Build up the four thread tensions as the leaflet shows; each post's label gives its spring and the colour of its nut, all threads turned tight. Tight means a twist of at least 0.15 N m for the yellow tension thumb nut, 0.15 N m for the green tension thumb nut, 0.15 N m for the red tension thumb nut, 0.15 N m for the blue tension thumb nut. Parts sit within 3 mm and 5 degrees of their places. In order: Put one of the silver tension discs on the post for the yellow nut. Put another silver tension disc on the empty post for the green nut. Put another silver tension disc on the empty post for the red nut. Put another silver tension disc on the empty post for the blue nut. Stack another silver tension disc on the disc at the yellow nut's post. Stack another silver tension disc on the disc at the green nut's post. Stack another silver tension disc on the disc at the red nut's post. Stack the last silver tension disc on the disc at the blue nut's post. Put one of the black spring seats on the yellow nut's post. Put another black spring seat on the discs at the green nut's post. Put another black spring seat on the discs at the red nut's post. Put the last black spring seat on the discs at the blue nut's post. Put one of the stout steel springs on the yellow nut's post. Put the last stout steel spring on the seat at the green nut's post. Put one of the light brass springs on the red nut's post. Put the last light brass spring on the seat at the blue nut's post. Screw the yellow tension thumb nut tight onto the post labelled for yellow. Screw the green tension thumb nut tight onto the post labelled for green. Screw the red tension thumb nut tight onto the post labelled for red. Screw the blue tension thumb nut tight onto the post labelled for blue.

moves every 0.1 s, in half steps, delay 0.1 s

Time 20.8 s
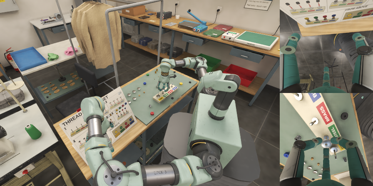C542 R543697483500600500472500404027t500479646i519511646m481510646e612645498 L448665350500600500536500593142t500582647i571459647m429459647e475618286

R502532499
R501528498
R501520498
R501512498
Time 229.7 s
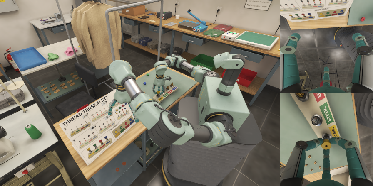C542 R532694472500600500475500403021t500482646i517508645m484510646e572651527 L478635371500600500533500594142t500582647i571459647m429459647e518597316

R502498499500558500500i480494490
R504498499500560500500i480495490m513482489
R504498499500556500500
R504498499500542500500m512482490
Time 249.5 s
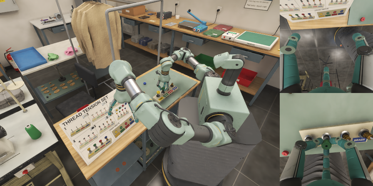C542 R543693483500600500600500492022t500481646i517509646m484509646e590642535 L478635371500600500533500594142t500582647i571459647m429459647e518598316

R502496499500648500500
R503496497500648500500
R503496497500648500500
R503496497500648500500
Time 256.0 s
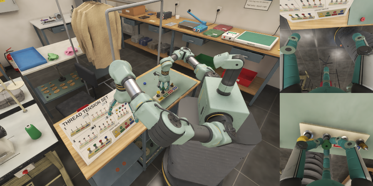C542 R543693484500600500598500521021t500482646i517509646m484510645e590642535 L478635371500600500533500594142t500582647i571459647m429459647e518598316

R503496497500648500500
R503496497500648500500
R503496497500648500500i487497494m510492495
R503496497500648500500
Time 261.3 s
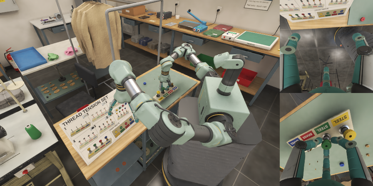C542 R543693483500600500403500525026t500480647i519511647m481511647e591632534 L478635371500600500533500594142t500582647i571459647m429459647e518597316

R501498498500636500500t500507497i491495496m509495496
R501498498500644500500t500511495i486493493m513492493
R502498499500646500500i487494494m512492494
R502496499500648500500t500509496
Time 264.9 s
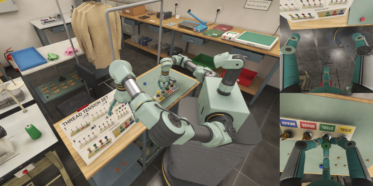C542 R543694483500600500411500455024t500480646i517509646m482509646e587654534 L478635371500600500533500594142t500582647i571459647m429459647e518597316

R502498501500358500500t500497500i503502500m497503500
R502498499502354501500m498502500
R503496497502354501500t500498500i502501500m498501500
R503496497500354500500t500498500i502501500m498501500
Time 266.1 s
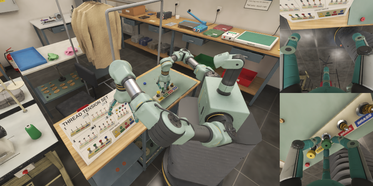C542 R543694483500600500597500475036t500474646i523513647m478513646e590643535 L478635371500600500533500594142t500582647i571459647m429459647e518597316

R501496498499352502500
R502496499499352502500e504476499
R502496499499354502500
R502498499500354500500
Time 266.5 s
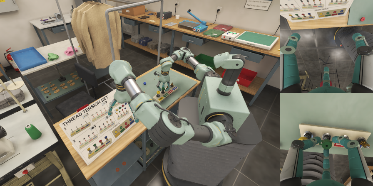C542 R543694483500600500584500554036t500474646i523513647m478513647e591639535 L478635371500600500533500594142t500582647i571459647m429459647e518597316

R502498499500354500500
R501498498500352500500
R501496498500352500500
R502498499500352500500
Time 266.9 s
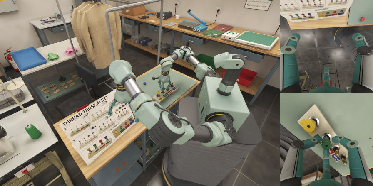C542 R543694483500600500518500598036t500474646i523513647m478513647e591637535 L478635371500600500533500594142t500582647i571459647m429459647e518597316

R502496499500352500500
R502498499499352502500
R501498498499354502500
R501498498500354500500
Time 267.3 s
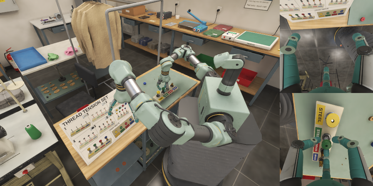C542 R543694483500600500440500580036t500474646i523513647m478513647e591635535 L478635371500600500533500594142t500582647i571459647m429459647e518597316

R501496498502362501500t500503501i496498500m504497500e499478498
R502496499502400501500t500504501i495497500m505497500
R502496499500448500500t500505500i495497500m505497500
R502498499t500506500i495497500m504498500
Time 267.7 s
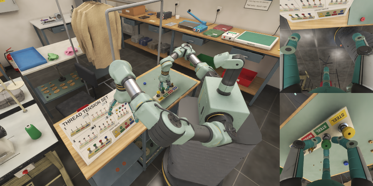C542 R543694483500600500403500522029t500477647i519511647m481511647e592632534 L478635371500600500533500594142t500582647i571459647m429459647e518597316

Rt500506498i494496497m507496497
R501498498500500500500t500510496i488493494m513493493
hold
Rt500507497i491495496m510494495
hold
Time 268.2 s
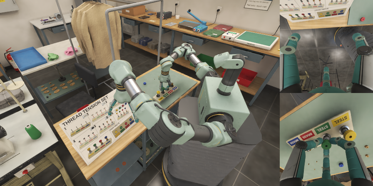C542 R543694483500600500402500519022t500481646i516509646m483509646e591632534 L478635371500600500533500594142t500582647i571459647m429459647e518597316

R501496498500524500500i491495495
R501496498500566500500
R502496499500608500500
R502496499500632500500t500508496i490496495m511494494
R502496499500642500500i489496495m511493494
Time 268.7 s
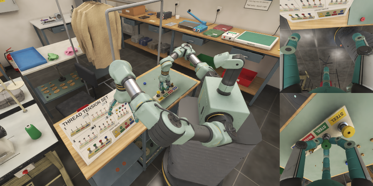C542 R543694483500600500415501553022t500481646i517508646m484510646e591634535 L478635371500600500533500594142t500582647i571459647m429459647e518597316

R501496498502644501500i488496495
R501496498502644501500t500510495i485495493m513491493
R501496498500644500500t500513494i483493491m516489491
R502496499500644500500i482493491m517489490
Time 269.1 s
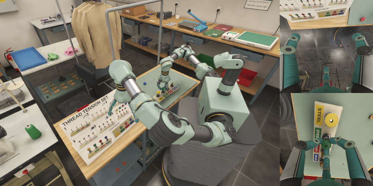C542 R543694483500600500479500598021t500481646i516509646m484510646e591636535 L478635371500600500533500594142t500582647i571459647m429459647e518597316

R502496499500646500500t500513494e498512501
R502496499500646500500
R502496499500646500500
R503496497500644500500
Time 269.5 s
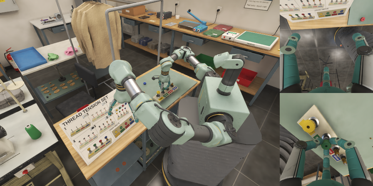C542 R543694483500600500557500582021t500481646i516508646m484510646e591639535 L478635371500600500533500594142t500582647i571459647m429459647e518597316

R503496497500644500500
R503496497500644500500
R503496497500644500500
R503496497500644500500
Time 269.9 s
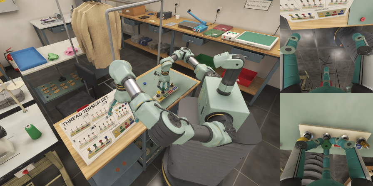C542 R543694484500600499599500516021t500481646i516508646m484510646e590642535 L478635371500600500533500594142t500582647i571459647m429459647e518597316

R501496496500644500500
R501496496501646498500
R501496496501646498500
R501496496500634500500t500512494i482494491m516489490e492514498
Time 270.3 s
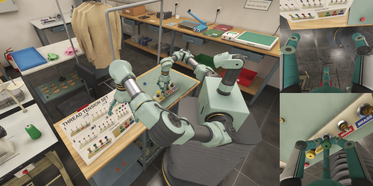C542 R543694484500600500580500440021t500481646i516508646m484510646e590645535 L478635371500600500533500594142t500582647i571459647m429459647e518597316

R501496496500614500500
R501496496500594500500
R501496498500582500500
R501496498500578500500
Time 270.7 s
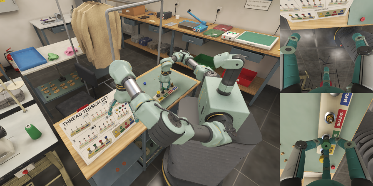C542 R543694483500600500529500404021t500481646i516508646m484509646e589647535 L478635371500600500533500594142t500582647i571459647m429459647e518598316

R501496498500578500500t500513494i481495490m516487490
R501496498500578500500
R501496498500576500500
R501496498502576501500i480495490
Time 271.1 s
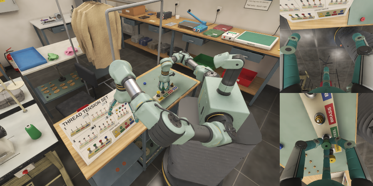C542 R543694483500600500486500401021t500481646i517508646m484510646e589649535 L478635371500600500533500594142t500582647i571459647m429459647e518597316

R501496498500576500500
R501496498500570500500i479496490
R501496498500554500500
R501496498500540500500i478498490m515485490
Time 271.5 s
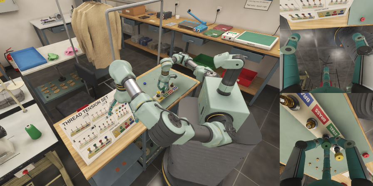C542 R543694483500600500448500415021t500482646i517506646m485511646e588651535 L478635371500600500533500594142t500582647i571459647m429459647e518598316

R501496498500530500500
R501496498500528500500i478500490m513483490
R501496498500526500500
R501498498500494500500i478501490
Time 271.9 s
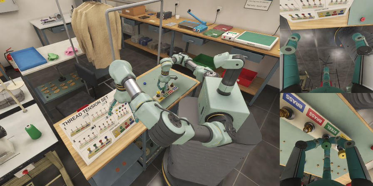C542 R543694483500600500434500425020t500482646i517506646m485511646e588652534 L478635371500600500533500594142t500582647i571459647m429459647e518598316

hold
Ri477502490m512482490
hold
hold
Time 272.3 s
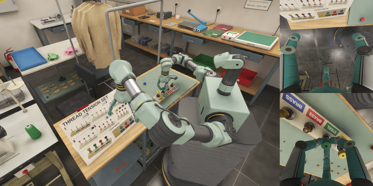C542 R543694483500600499437500422020t500482646i516507646m484510646e588652535 L478635371500600500533500594142t500582647i571459647m429459647e518598316

R501496498502520501500
R500496500502542501500
R500498500502558501500
R502498501499562502500
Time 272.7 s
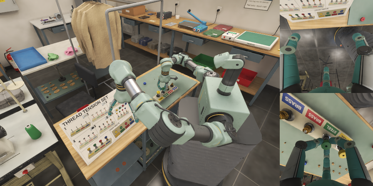C542 R543694483500600500428500430020t500482646i517507646m484510646e588653534 L478635371500600500533500594142t500582647i571459647m429459647e518598316

R502496501499546502500i477502490m514481489
hold
hold
Ri481497491m512480490
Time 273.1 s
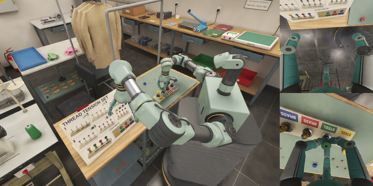C542 R543694483499600500414499449020t500481646i511514645m486510646e588654534 L478635371500600500533500594142t500582647i571459647m429459647e518598316

Ri488491493m511481490
hold
Rt500507497i494495497m507492496
R504496499t500501500i499501500m501500500
Rt500499500i501501500m499501500
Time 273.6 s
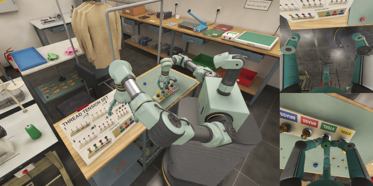C542 R543694483499600500414499449021t500480646i511515645m486511646e588654534 L478635371500600500533500594142t500582647i571459647m429459647e518597316

Rt500497500i501502500m497500500
Rt500496499i502502499m496500499
Rt500493500i508502500m492502500
Ri510499501m491502500
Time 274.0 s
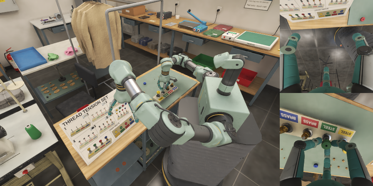C542 R543694483500600500413500450028t500477646i513517645m483513646e588654534 L478635371500600500533500594142t500582647i571459647m429459647e518597316

Ri509498501m494502500
R501496498i506497501m497500500
R501488498
R501476498500492500500
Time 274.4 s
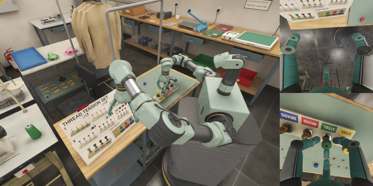C542 R543694483500600500413500450039t500472646i523515646m476514646e588654534 L478635371500600500533500594142t500582647i571459647m429459647e518598316

R499460496500456500500
R497448489502416501500
R487452467502384501500i501500500
R475462443502370501500
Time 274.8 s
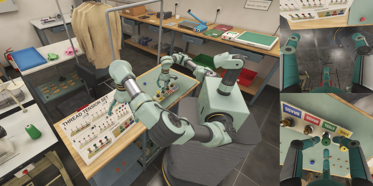C542 R543688483499600500430500429039t500472646i523514646m475514646e585648534 L478635371500600500533500594142t500582647i571459647m429459647e518598316

R465480421501366498500
R459490413501364498500
R457500410500364500500
R460506409500364500500
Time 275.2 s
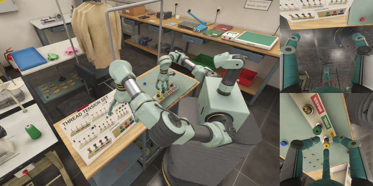C542 R537685471500600500497500400040t500472646i524514646m475514646e571643527 L478635371500600500533500594142t500582647i571459647m429459647e518598316

R460512409500366500500
R459516411500366500500
R459522413499364502500
R460526415499364502500
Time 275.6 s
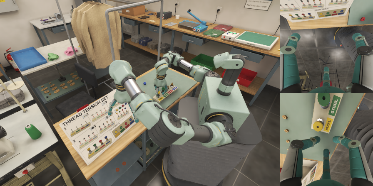C542 R530687457500600501567500426040t500472646i524514646m475514646e557640517 L478635371500600500533500594142t500582647i571459647m429459647e518597316

R462530416499364502500
R462532418500366500500
R463532420500366500500
R466532423500364500500
